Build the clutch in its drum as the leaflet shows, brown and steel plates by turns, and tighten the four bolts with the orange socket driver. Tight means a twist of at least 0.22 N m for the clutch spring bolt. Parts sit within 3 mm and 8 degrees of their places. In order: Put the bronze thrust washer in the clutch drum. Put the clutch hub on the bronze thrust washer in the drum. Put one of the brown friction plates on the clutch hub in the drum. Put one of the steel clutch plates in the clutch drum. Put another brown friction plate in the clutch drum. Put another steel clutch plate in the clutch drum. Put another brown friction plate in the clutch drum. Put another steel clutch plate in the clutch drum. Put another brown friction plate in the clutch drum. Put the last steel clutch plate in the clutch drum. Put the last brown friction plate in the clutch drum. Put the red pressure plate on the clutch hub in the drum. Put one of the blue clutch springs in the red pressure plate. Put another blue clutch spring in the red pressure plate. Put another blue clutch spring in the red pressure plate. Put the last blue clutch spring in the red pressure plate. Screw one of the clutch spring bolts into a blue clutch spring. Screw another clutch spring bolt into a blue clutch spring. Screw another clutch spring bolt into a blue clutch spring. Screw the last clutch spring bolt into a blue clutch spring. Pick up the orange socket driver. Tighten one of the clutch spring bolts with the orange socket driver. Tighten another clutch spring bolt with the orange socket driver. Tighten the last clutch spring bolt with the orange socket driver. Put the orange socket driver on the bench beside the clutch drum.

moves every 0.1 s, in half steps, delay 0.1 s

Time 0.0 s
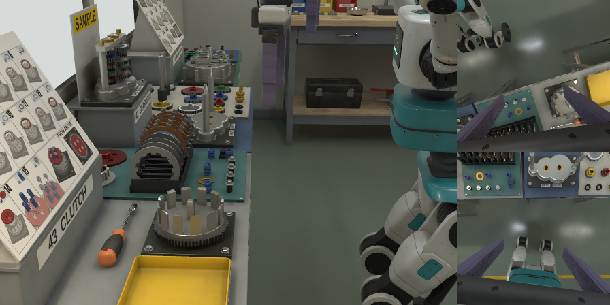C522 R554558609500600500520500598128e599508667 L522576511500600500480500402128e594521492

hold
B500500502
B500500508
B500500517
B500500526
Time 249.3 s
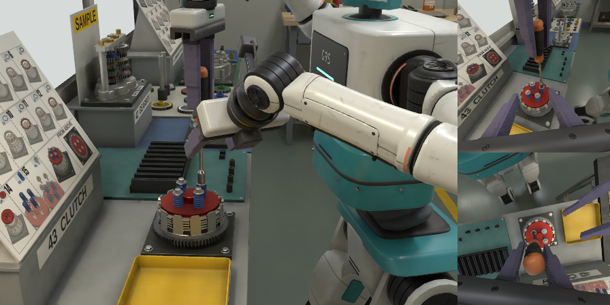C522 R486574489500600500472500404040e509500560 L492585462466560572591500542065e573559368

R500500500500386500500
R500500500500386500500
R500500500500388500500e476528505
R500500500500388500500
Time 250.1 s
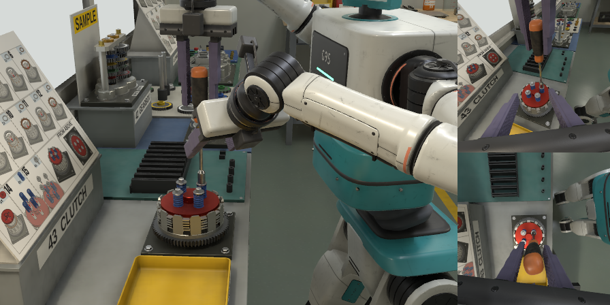C522 R487574489500600499599500489040e497514563 L492585462466560572591500542065e573559368

R500500500500386500500
R500500500500386500500
R500500500500386500500e486522493
R500500500501386502500
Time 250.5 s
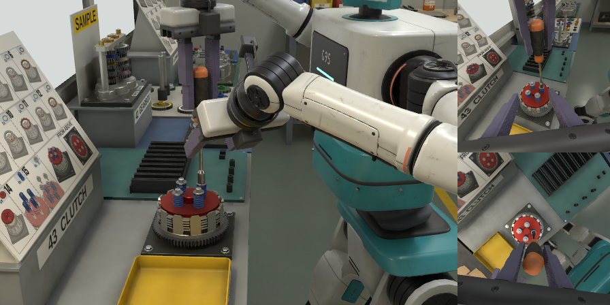C522 R486574489500600499572500569040e493521563 L492585462466560572591500542065e573559368

R500500500501386502500
R500502500502386499500e498506494
R500500500502386499500
R500500500500386500500e500500497
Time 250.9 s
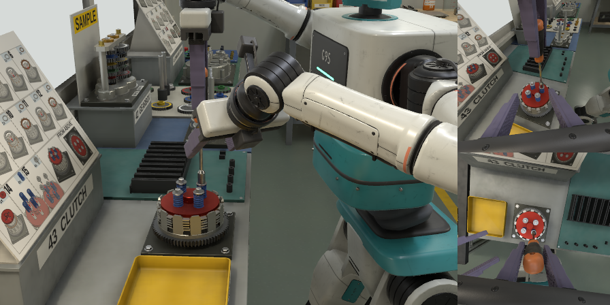C522 R486575489501600500494500600040e491524562 L492585462466560572591500542065e573558368

R500500500500408500500e504492502
R500500500500454500500
R500500500500488500500
hold
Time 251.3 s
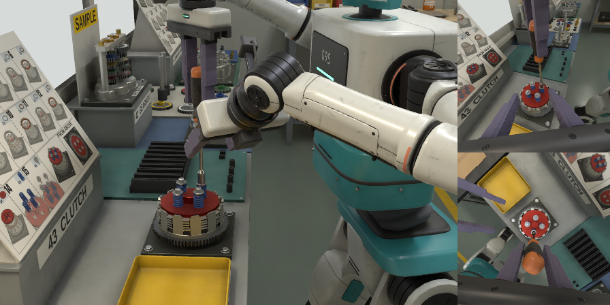C522 R486574489501600500435500576040e491524562 L492585462466560572591500542065e573558368

hold
R500500500500500500460
hold
hold
hold
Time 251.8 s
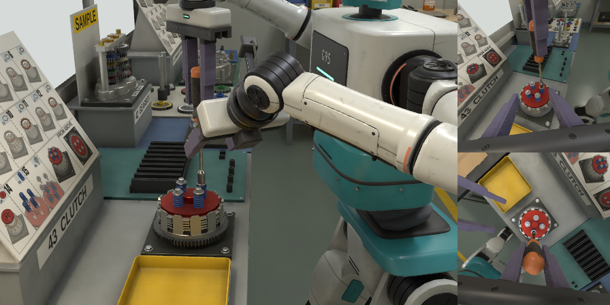C522 R486575489501600500435500576033e491524562 L492585462466560572591500542065e573558368

hold
hold
R500500500500522500500
R500500500500570500500
R500500500500606500500e515472505
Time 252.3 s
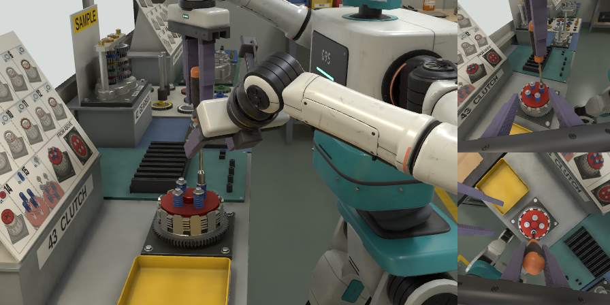C522 R486575489501600500446500584033e491524562 L492585462466560572591500542065e573558368

R500500500500616500500
R500500500501616502500
R500500500501618502500
R500500500501618502500e521466503
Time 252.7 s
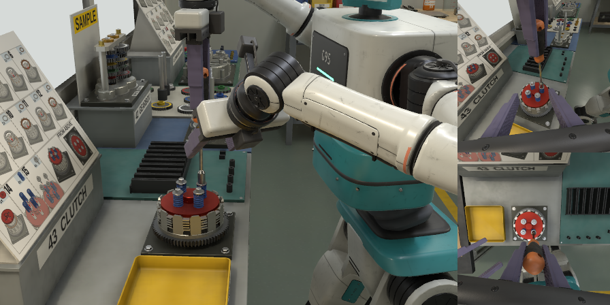C522 R487575489501600500531500595033e494518563 L492585462466560572591500542065e573559368

R498500501500618500500
R498500501500618500500
R500500500501616502500e527468498
R500500500501616502500
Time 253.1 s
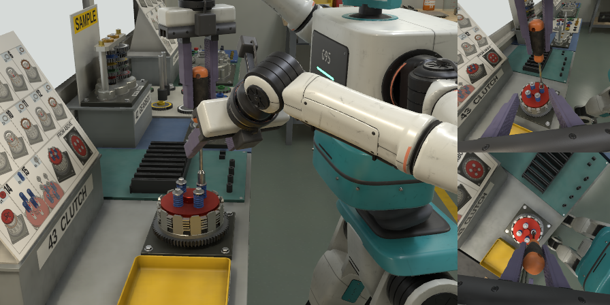C522 R486575489501600499594500535033e498512563 L492585462466560572591500542065e573558368

R501500502501618502500
R501500502503618500500e532464491
R500500500502618499500
R500500500502618499500
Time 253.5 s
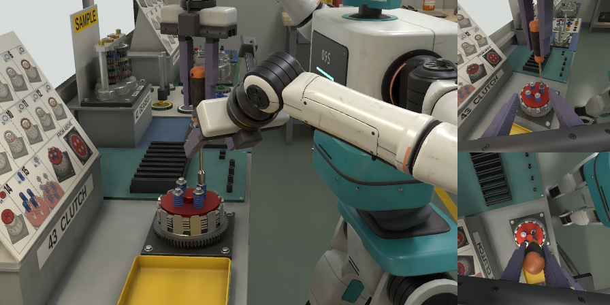C522 R486575489500600499586499449033e505504562 L492585462466560572591500542065e573558368

R501500502502616499500e540468482
R501500502502616499500
R503500500502618499500
R503500500502618499500
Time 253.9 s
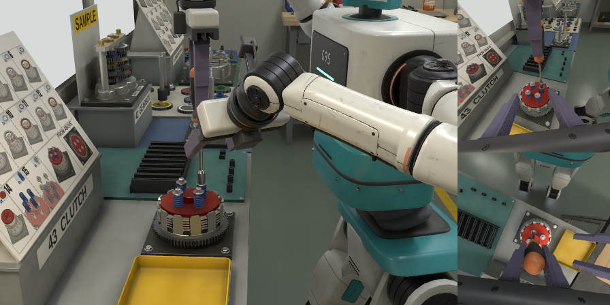C522 R486575489500600499513499401033e513497559 L492585462466560572591500542065e573559368

R502500499502616499500e528482481
R502500499502616499500e514492488
R500500500502618499500e503498495
R500500500499606498500e497504503
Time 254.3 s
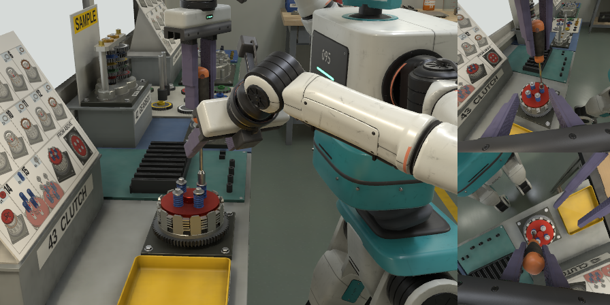C522 R486575489499600500431500428033e519493555 L492585462466560572591500542065e573558368

R501500502499582498500e495504504
R500500500500558500500
R500500500500536500500
R500500500500520500510
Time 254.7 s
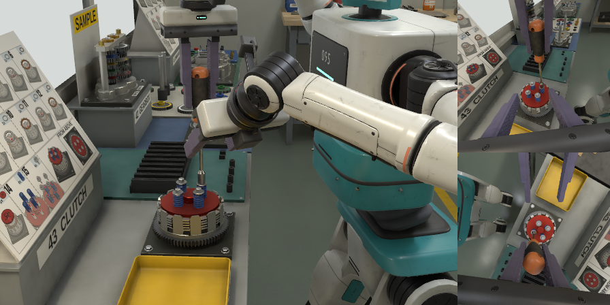C522 R486575489499600500403500476033e519493555 L492585462466560572591500542065e573559368

R500500500500508500507
hold
hold
hold
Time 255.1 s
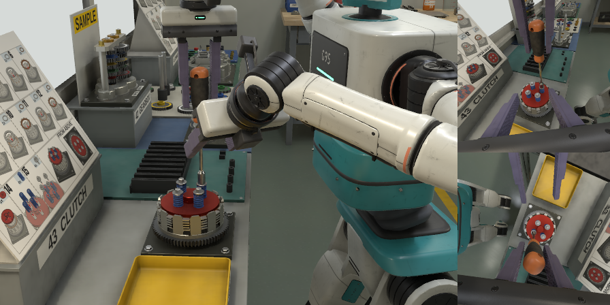C522 R486575489500600500402500482040e520493554 L492585462466560572591500542065e573559368

hold
R500500500500478500500
R500500500500432500500
R500500500500398500500
R500500500500388500500
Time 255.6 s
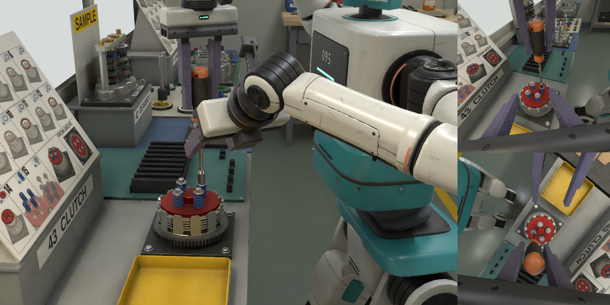C522 R486575489499600500414500450040e518494556 L492585462466560572591500542065e573559368

R500500500500386500500
R500500500500386500500
R500500500500386500500
R500500500500386500500
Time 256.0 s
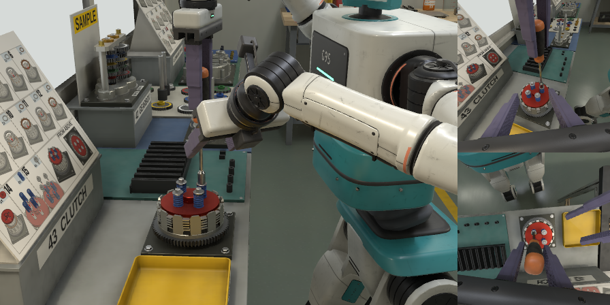C522 R487575489499600500483500401040e509501561 L492585462466560572591500542065e573559368

R500500500500386500500e471528506
R500500500500386500500
R500500500500386500500
R500502500500386500500
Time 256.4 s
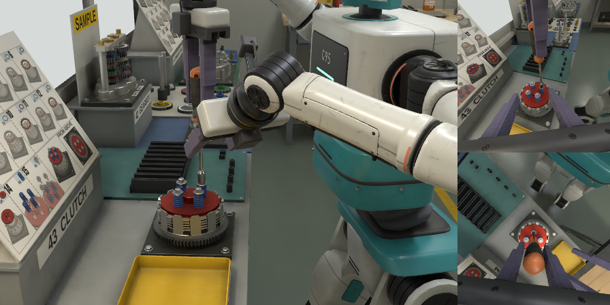C522 R487574489500600499565500424040e502508563 L492585462466560572591500542065e573558368

R499502498500386500500e479526500
R500500500500386500500
R500500500500388500500
R500500500500388500500
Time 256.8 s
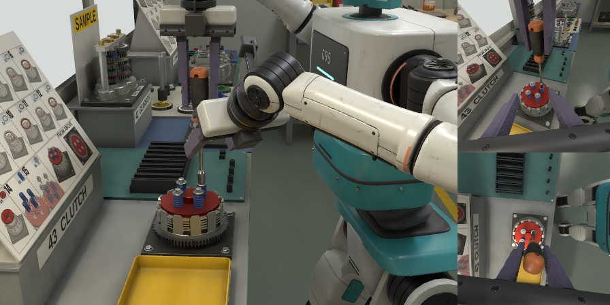C522 R486575489500600499600500500040e497514563 L492585462466560572591500542065e573558368

R500500500500386500500
R500500500500386500500e488524495
R500500500501386502500
R500500500501386502500
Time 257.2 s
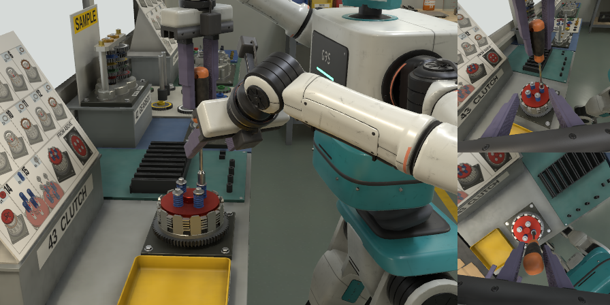C522 R486575489500600499565500576040e493521563 L492585462466560572591500542065e573558368

R500502500502386499500
R500502500502386499500e497504497
R500500500500386500500
R501498502500386500500e504492502
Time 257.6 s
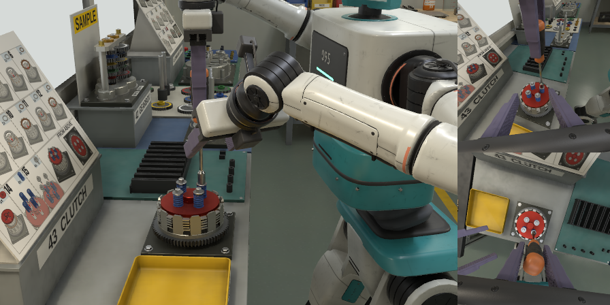C522 R486575489500600500483500599040e491525562 L491585462466560572591500542065e573558368

R501502502500408500500
R500500500500452500500
Re502496499
hold
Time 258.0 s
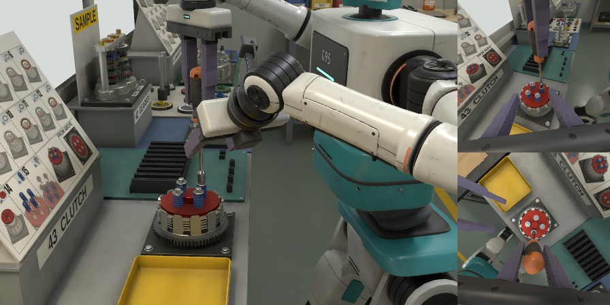C522 R486575489501600500434500575040e491525562 L492585462466560572591500542065e573559368

hold
R500500500500502500460
hold
hold
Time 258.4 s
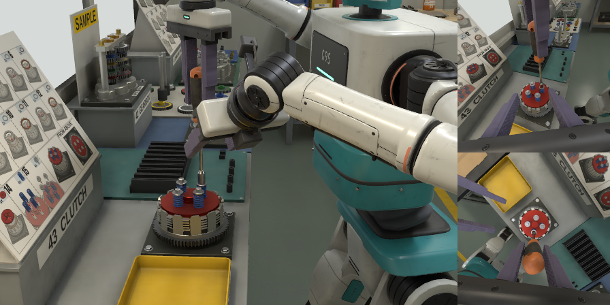C522 R487575489501600501435500576040e491524562 L492585462466560572591500542065e573558368

hold
hold
hold
R500498500498522501500
R500500500498568501500
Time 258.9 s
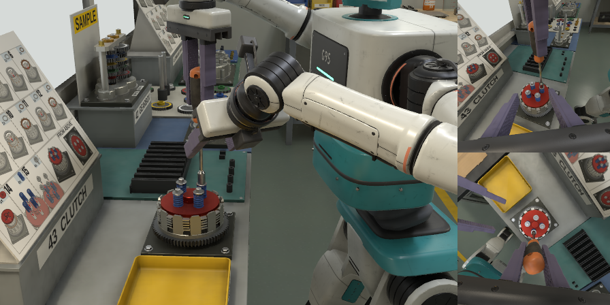C522 R487575489501600501435500576033e491524562 L492585462466560572591500542065e573558368

R499500498500604500500
R499500498500616500500e517470504
R500498500501618502500
R500498500501618502500
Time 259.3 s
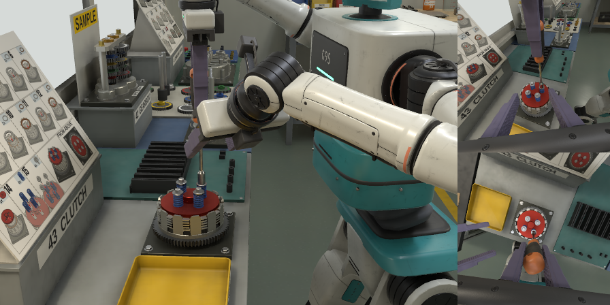C522 R487575489501600500497500600033e493520562 L492585462466560572591500542065e573558368

R498498501501618502500
R498500501501618502500e523466502
R500500503501618502500
R501500502501616502500
